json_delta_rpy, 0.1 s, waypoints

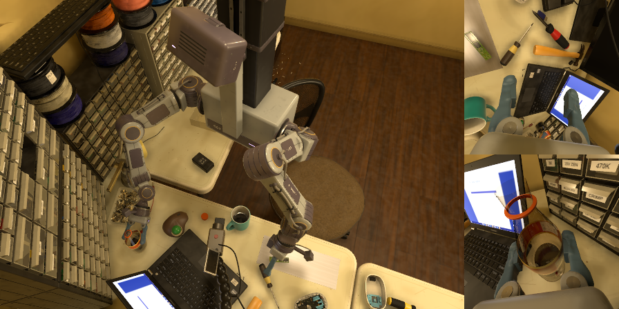R 548 -171 131, 88 29 -38, 31 -95 0, 58. L 368 325 231, 50 0 -87, 86 -9 50, 72. Base. Camera 621 355 1282, -43 -30 -85, -54 84 -2

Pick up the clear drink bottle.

{"right": {"position": {"x": -128.9, "y": 6.0, "z": 35.0}, "rotation": {"roll": 0.2, "pitch": -0.1, "yaw": 8.9}, "grip": 0.72}, "left": {"position": {"x": -0.1, "y": -0.1, "z": -0.3}}}
